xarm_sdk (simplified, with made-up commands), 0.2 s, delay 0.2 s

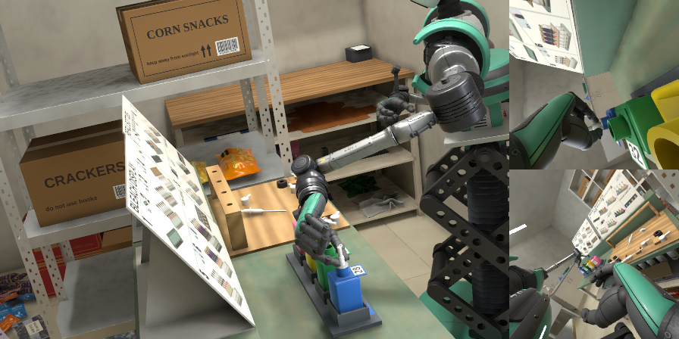R 197 -6 183, -59 80 -1, 81 59 -1, 51, tips 15 14 124, 24 80 126, 6 80 125, -10 40 66, -21 39 60. L 223 752 136, -76 43 -49, -48 -87 -3, 2, tips 15 -34 124, 16 -58 125, 6 -45 63, -11 -43 56, -22 -42 51. Base. Camera -63 1716 707, 38 -86 -34, -93 -34 -17
right.set_servo_cartesian([197.2, -5.5, 183.3, -154.3, -89.1, 100.7])
right.set_gripper_position(452)
right.move_thumb(15.1, 13.8, 124.5)
right.move_index(23.7, 79.8, 125.6)
right.move_middle(6.4, 80.0, 125.4)
right.move_ring(-9.7, 39.9, 66.1)
right.move_little(-21.5, 38.9, 59.6)
left.set_servo_cartesian([223.1, 752.1, 136.2, -176.7, 60.7, -26.1])
left.set_gripper_position(19)
left.move_thumb(15.2, -34.4, 123.8)
left.move_index(15.9, -58.4, 125.0)
left.move_middle(6.4, -44.8, 62.6)
left.move_ring(-10.5, -42.7, 55.6)
left.move_little(-22.1, -42.2, 50.8)
base.move(0.0, 0.0, 0.0)

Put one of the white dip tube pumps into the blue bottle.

right.set_servo_cartesian([197.3, -5.4, 183.3, -155.3, -89.1, 101.7])
right.set_gripper_position(451)
right.move_thumb(15.4, 13.4, 124.5)
right.move_index(23.7, 80.0, 125.6)
right.move_middle(5.9, 79.4, 125.4)
right.move_ring(-9.7, 40.0, 66.1)
right.move_little(-21.4, 39.2, 59.8)
left.set_servo_cartesian([228.0, 749.4, 144.6, -176.7, 60.7, -26.1])
left.set_gripper_position(103)
left.move_thumb(14.9, -25.8, 124.0)
left.move_index(14.9, -67.5, 125.2)
left.move_middle(6.4, -44.8, 64.1)
left.move_ring(-10.5, -42.2, 57.1)
left.move_little(-21.9, -42.2, 52.3)
